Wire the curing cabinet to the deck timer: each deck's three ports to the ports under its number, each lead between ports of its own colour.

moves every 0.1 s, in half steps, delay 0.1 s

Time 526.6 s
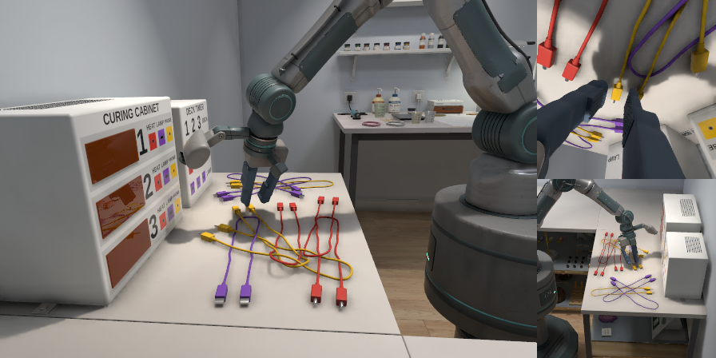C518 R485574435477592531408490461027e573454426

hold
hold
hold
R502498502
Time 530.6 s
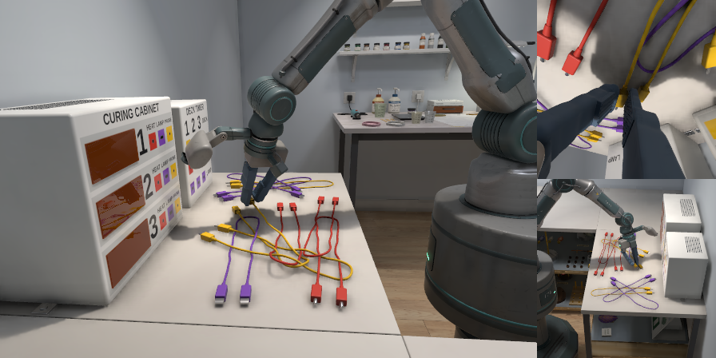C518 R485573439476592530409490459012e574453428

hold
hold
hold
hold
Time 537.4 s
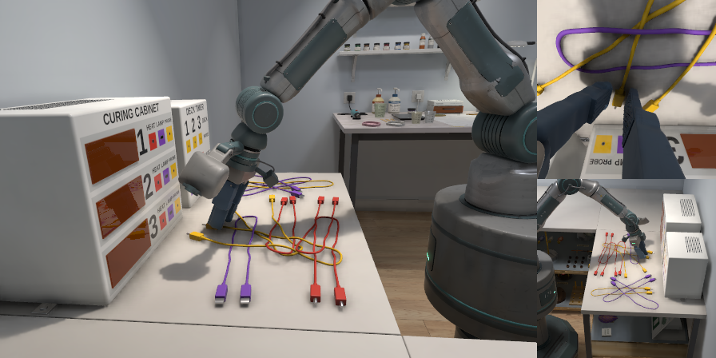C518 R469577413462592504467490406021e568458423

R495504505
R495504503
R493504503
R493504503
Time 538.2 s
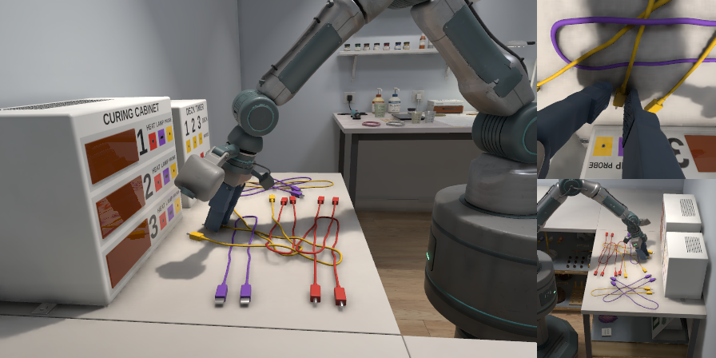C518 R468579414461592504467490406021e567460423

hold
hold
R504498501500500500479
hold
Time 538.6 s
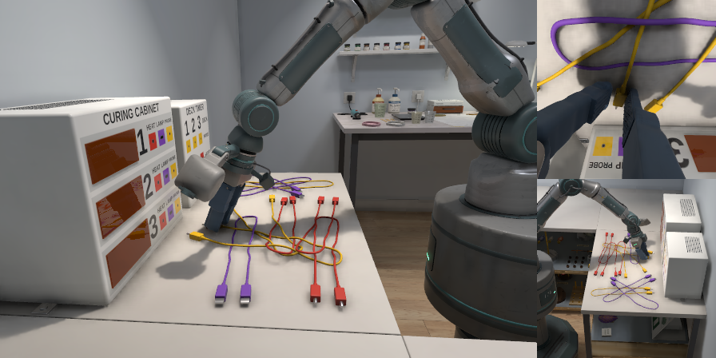C518 R468579414461592504467490406021e567460423

hold
hold
hold
R502494500
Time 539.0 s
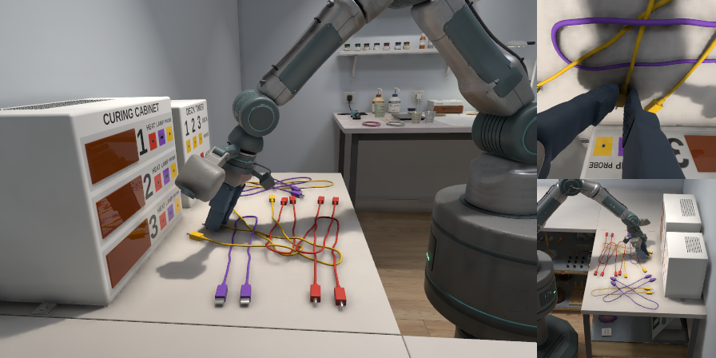C518 R468579414461592504467490406012e567460423

R502486500
R502472500
R502462500
R502470500
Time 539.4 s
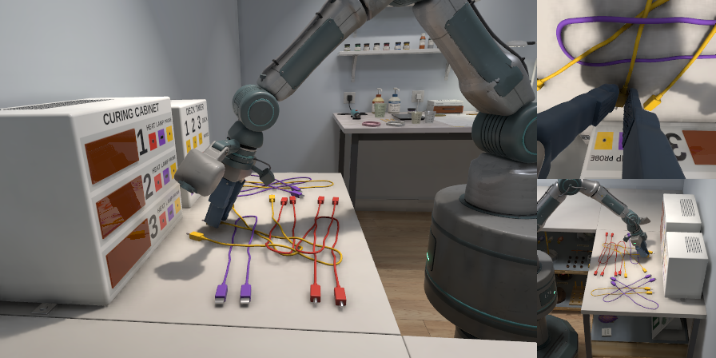C518 R468574414461592504467490406012e569458424

R502484500
hold
hold
R503488494500494500500
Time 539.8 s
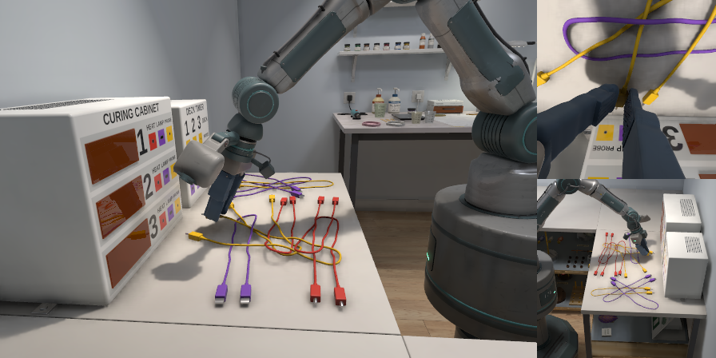C518 R468573414462592504467490406012e569457424

R503482484500488500500
R502482470500476500500
R502490456498464500500
R505494444498454502500
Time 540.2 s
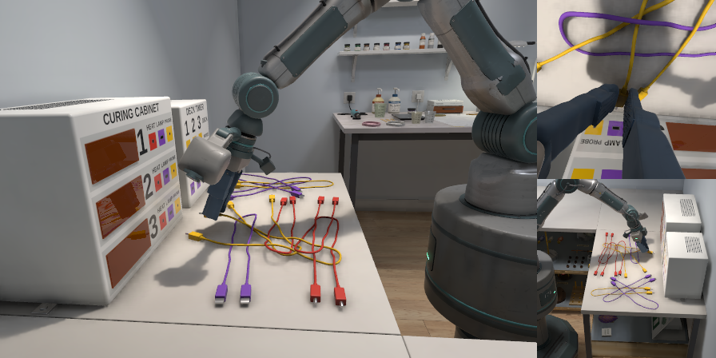C518 R468570408462592497483490402012e570456423

R506498438500448502500
R506500436500448500500
R503504440498450498500
R504508448498456500500
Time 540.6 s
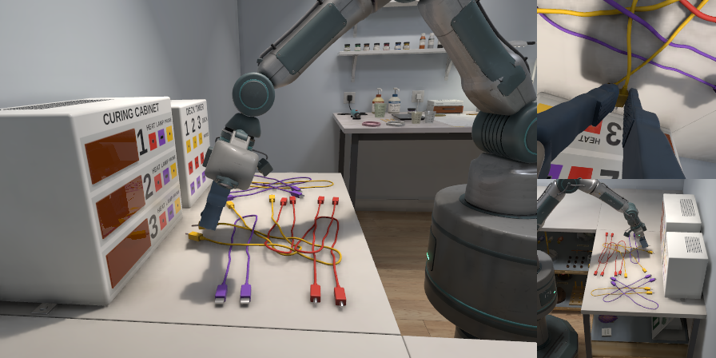C518 R469571394466592483521490403012e569458421

R504510456500464500500
R506518469500474500500
R504526478498482500500
R504524491498490502500
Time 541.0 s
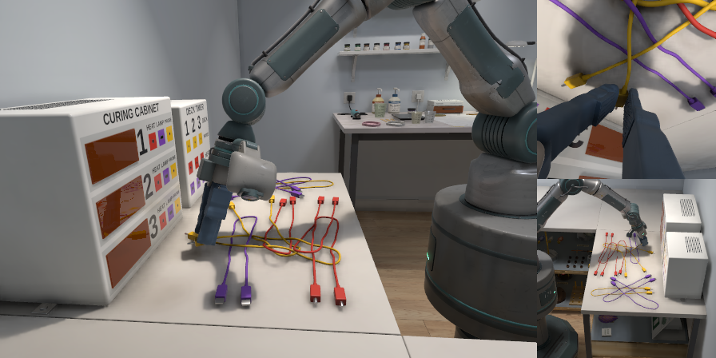C518 R469575386470592476541489409012e565462419

R502518498
R502508500
R502502500500500500500
hold
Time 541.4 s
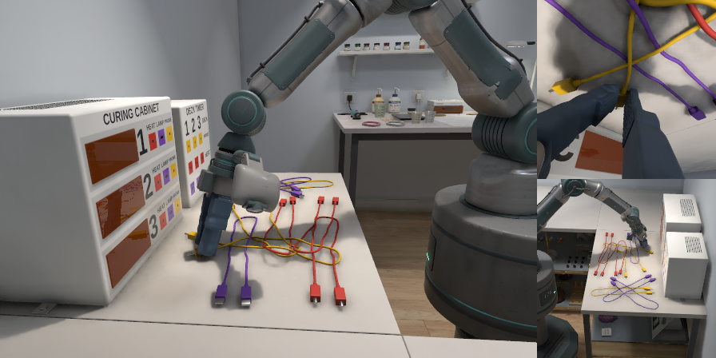C518 R469578386470592475542489410012e564463419

hold
R502496502500500500510
hold
hold
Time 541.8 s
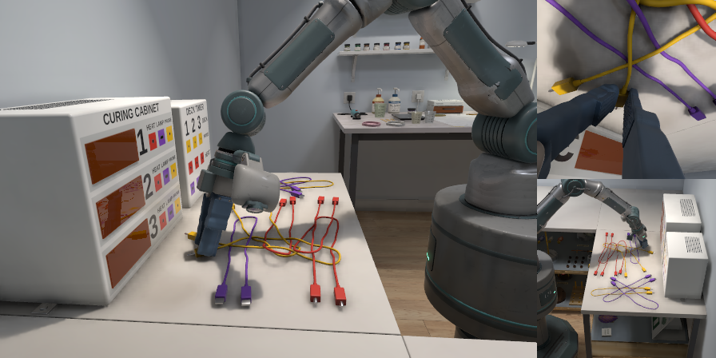C518 R469578386470592475542489410020e564463419

hold
R504492499
R505484497
R506474499
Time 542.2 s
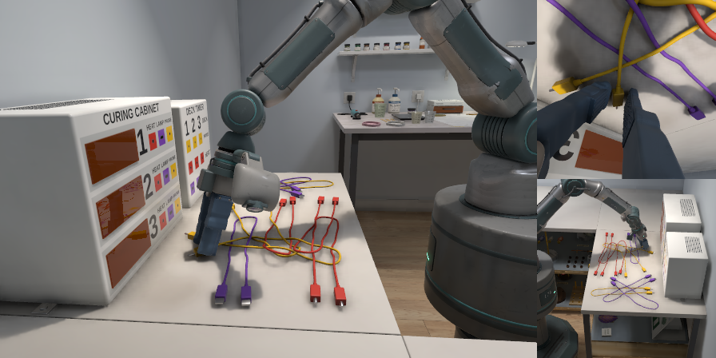C518 R469577386470592475542489410022e565462419

R509464508500504500500
R510462514500510500500
R507466516500520500500
R501474516500532500500
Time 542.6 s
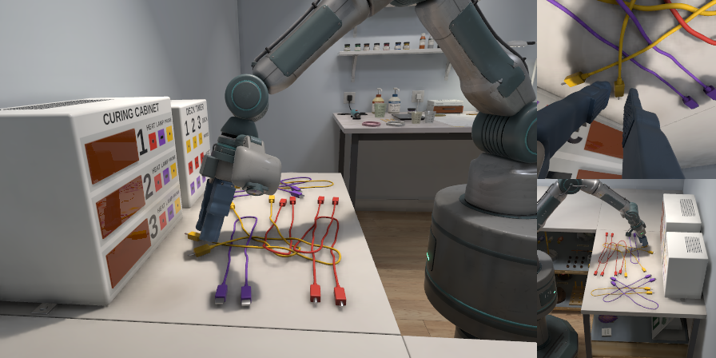C518 R470570388468592477535489407022e569458420

R496478520500544500500
R492482523500552500504
R492486523502556500500
R490490522502558500500
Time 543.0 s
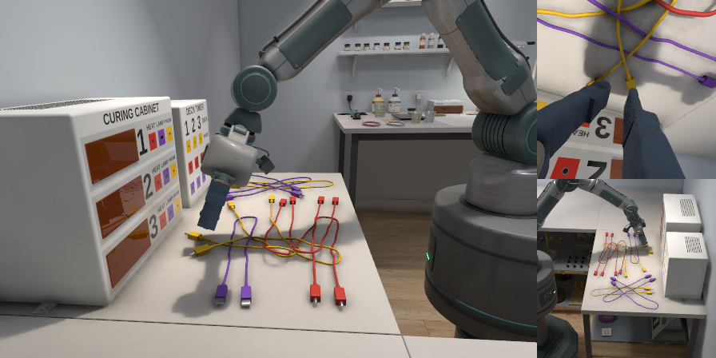C518 R469567393463592491500490401026e571457418

R490492522500558500500
R490496520500554502500
R490502519500546502500
R491508517500538500500
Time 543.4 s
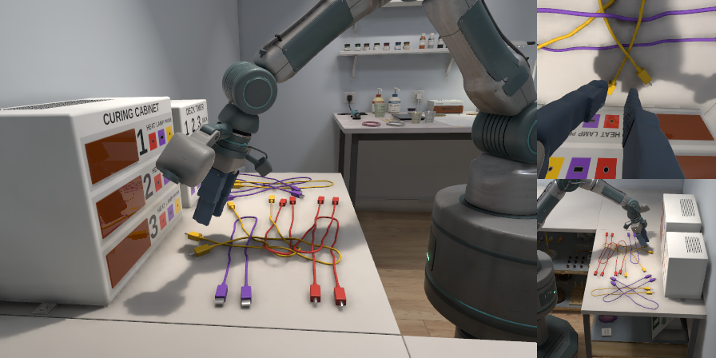C518 R466567397462592506462490408026e570458416

R491518515500528500500
R494526511500518500500
R494524509500508502500
R497518506
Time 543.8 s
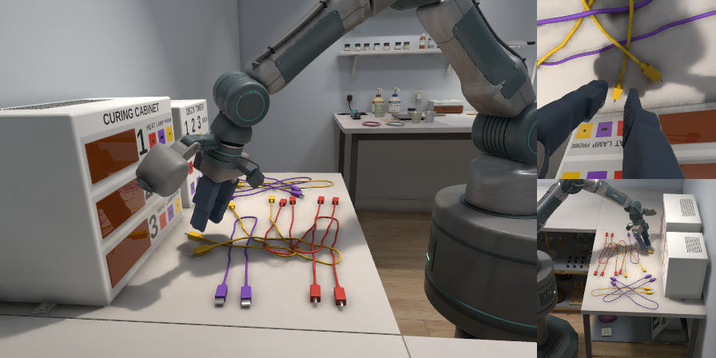C518 R464572399463592511448490415026e566462415

hold
hold
hold
hold
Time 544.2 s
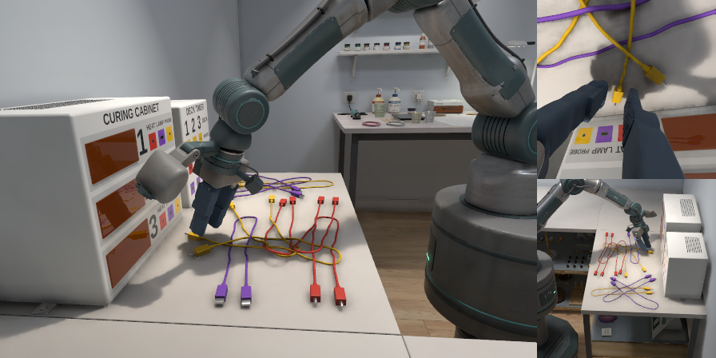C518 R464573399463592511448489415026e565463415

R495504505500498500495
R488512510500496500500
R488516510500496500500
R493514507
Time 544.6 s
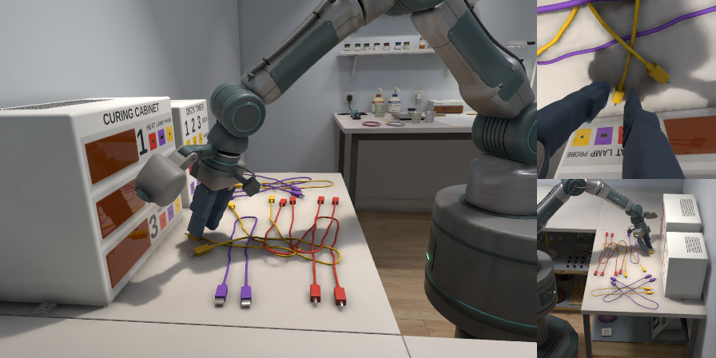C518 R461576401463592510450490414021e563465415

R497512506
R497510506
R499504506
hold
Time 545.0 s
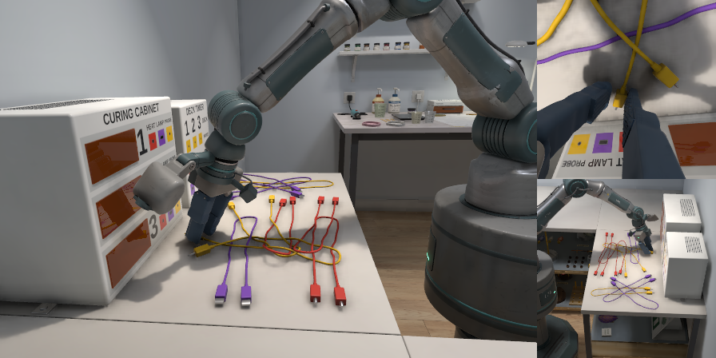C518 R460579402463592510451490414021e562466415

hold
R502498500500500500479
hold
hold
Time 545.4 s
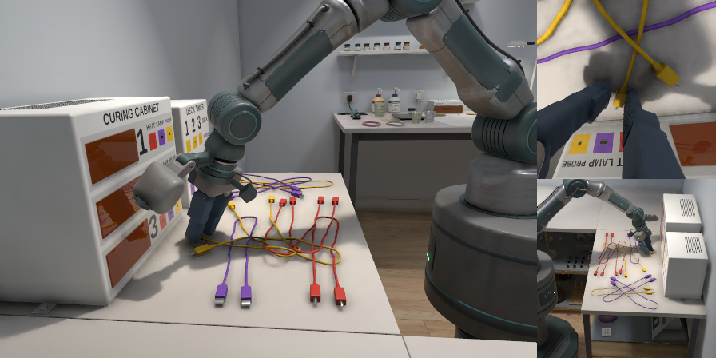C518 R460579402463592510451490414013e562466415

hold
hold
R502492500
R502484500
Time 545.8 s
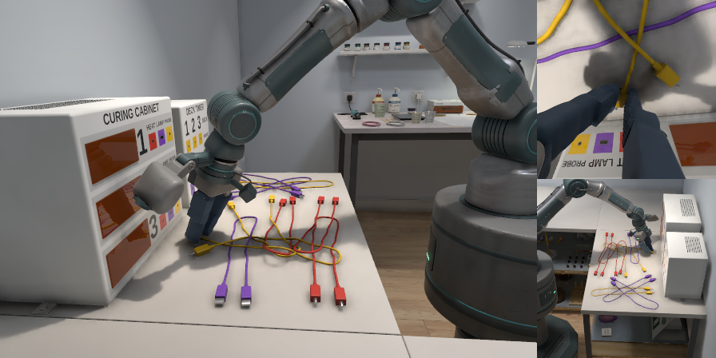C518 R460578402463592510450490414012e562466415

R502470500
R504462501
R502472500
R502488500
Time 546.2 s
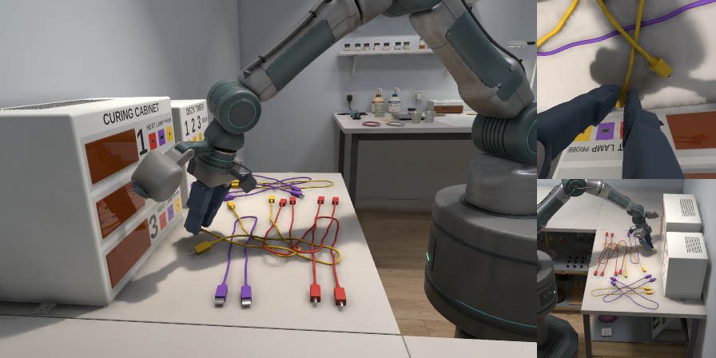C518 R460573402463592510451489414012e564464416

hold
hold
R502488492500494500500
R501480482500486500500
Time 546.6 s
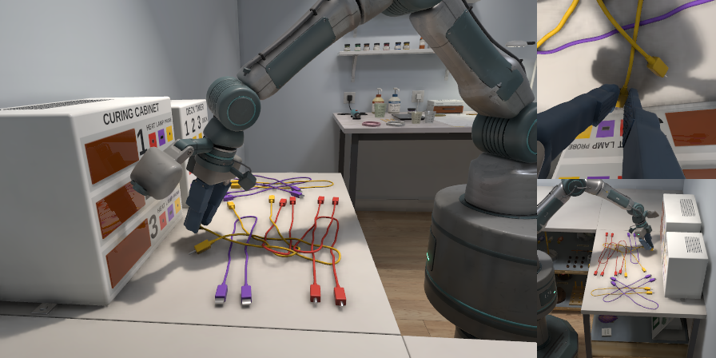C518 R460572401463592510452490413012e564464416

R498482467500472502500
R495488454500462502500
R495494442500452500500
R494498434500446500500
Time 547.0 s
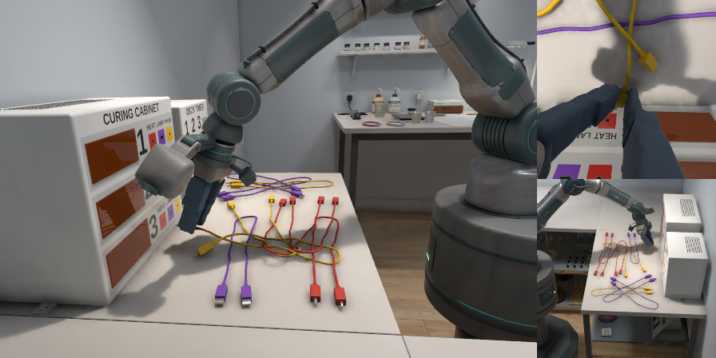C518 R459570392461592500477490403012e564464415

R494500434498446500500
R494502438498448500500
R496504446498452500500
R497510453500460500500
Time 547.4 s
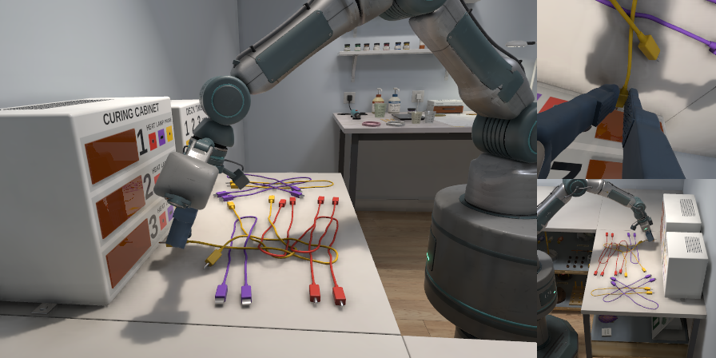C518 R457571378465592485515490402012e562467412

R499518465500470500500
R501526476500480500500
R500524488498490502500
R503518496498496502500
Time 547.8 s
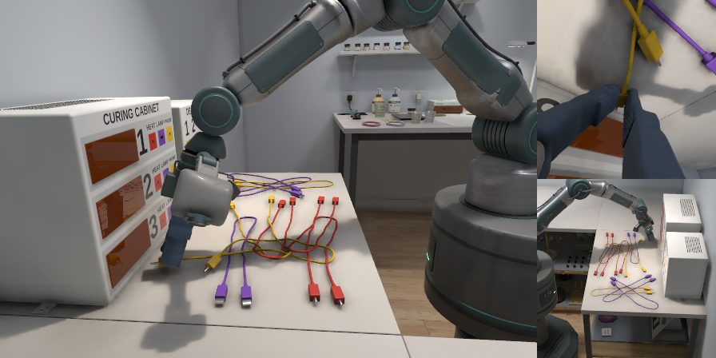C518 R457577373467592479530490405012e558472411

R504510503
hold
R502496500
hold
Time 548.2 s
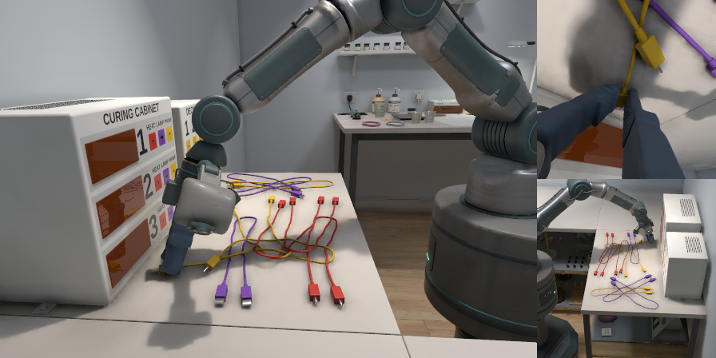C518 R457578373467592479531489406012e558472411

hold
hold
R502496500502500500510
hold
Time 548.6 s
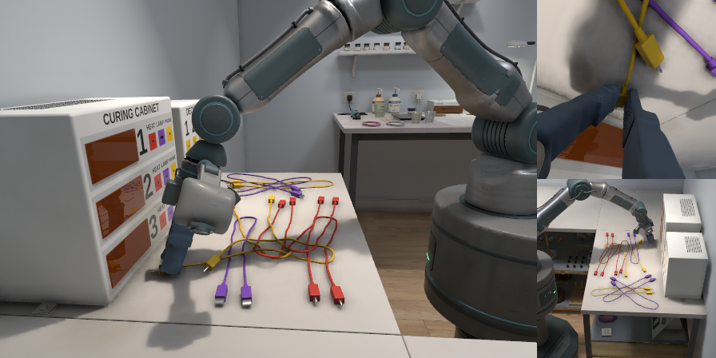C518 R457578373467592479531490405012e558472411

R502496500500500500500
hold
hold
hold
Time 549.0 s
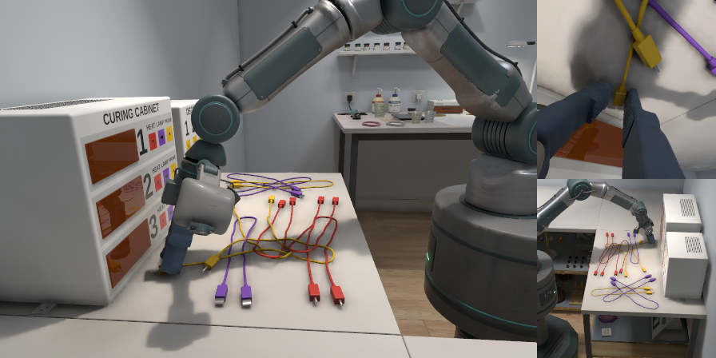C518 R457578373467592479531490405022e558472411

R504492499
R504484499
R507474503500498500500
R512466512500496500500
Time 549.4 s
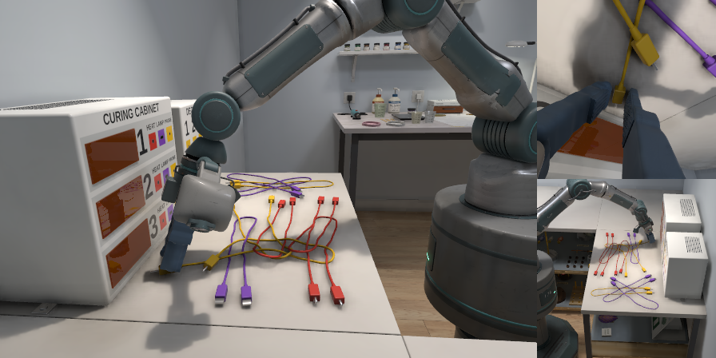C518 R457576373467592479531490406022e559471411

R518464532500486500500
R524464555500474500500
R528470579500462500500
R529476591500454500500
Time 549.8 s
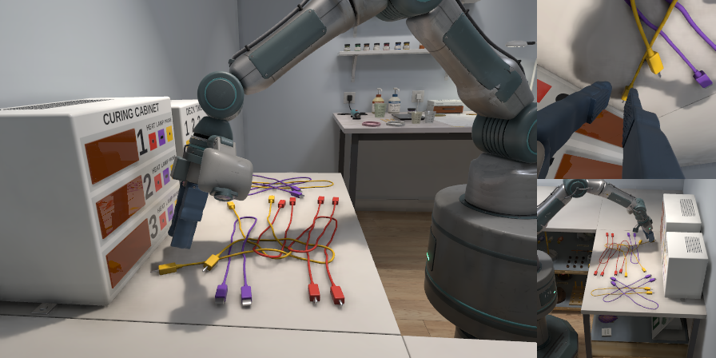C518 R462569383471592474548490413022e563464419

R528482597500450500500
R528486599500448498500
R528490599500448498500
R528492601502448500500
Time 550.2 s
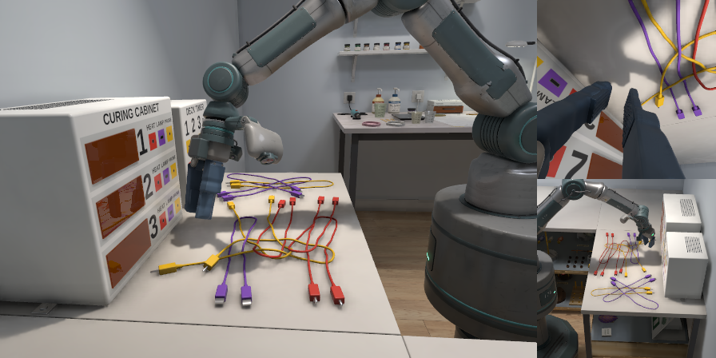C518 R467566404483592465577490437022e563463431

R528494601502448500509
R528494601502448500500
R528498601502446498500
R529500603502446498500
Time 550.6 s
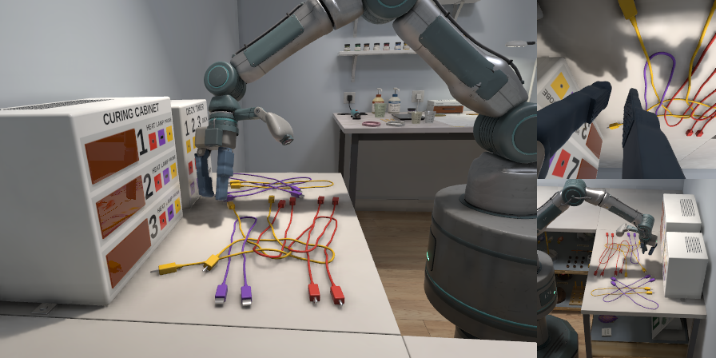C518 R473566426497592461595490471031e560465442

R526504599502448500500
R522506590500454500500
R517512572500460498500
R512520553502468498500
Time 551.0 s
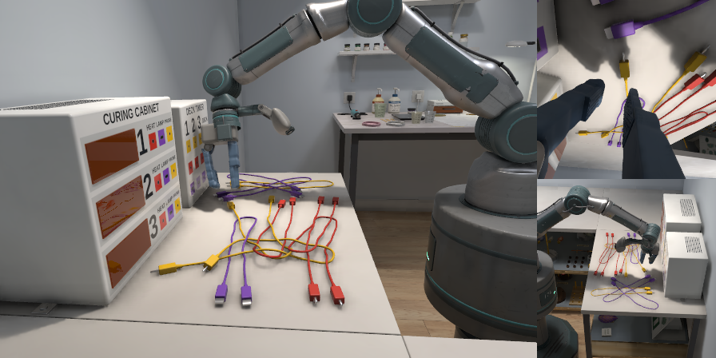C518 R477567445511592462599490505031e556472451

R508526532502480498500
R506526513502490500500
R504520503
hold
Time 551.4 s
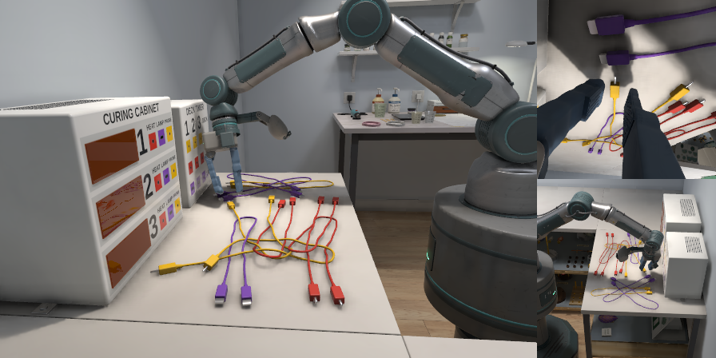C518 R478573449515592464598490516031e554475453

hold
hold
R501506494500504500494
R500514490500508500500
